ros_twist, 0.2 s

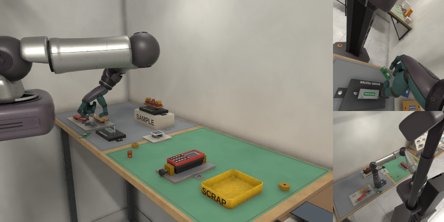R 318 275 74, 0 -2 -100, -99 13 0, 23, tips 17 21 106, 17 73 108, 6 44 74, -9 40 66, -21 39 60. Base. Camera 114 -811 379, 42 87 -25, 90 -44 -1

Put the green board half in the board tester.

twist: {linear: {x: -0.079, y: 0.044, z: -0.019}, angular: {x: 0.02, y: -0.02, z: -0.65}}
gripper: {position: 0.023}
thumb: {thumb_x: 0.000, thumb_y: 0.000, thumb_z: 0.000}
index: {index_x: 0.000, index_y: 0.000, index_z: 0.000}
middle: {middle_x: 0.000, middle_y: 0.000, middle_z: 0.000}
ring: {ring_x: 0.000, ring_y: 0.000, ring_z: 0.000}
little: {little_x: 0.000, little_y: 0.000, little_z: 0.000}
cmd_vel: {linear: {x: 0.000, y: 0.000}, angular: {z: 0.00}}
